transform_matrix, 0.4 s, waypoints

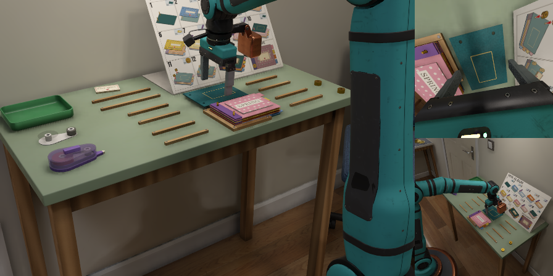R 658 -232 845, 7 -2 -100, 96 -25 8, 105. Camera -173 749 1340, 59 -67 -46, -75 -66 0
matrix: 0.254 0.964 0.074 0.658 0.967 -0.253 -0.019 -0.232 0.001 0.077 -0.997 0.845; gripper: 0.105

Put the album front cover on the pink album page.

matrix: 0.247 0.966 0.074 0.658 0.969 -0.247 -0.017 -0.233 0.002 0.076 -0.997 0.825; gripper: 0.110
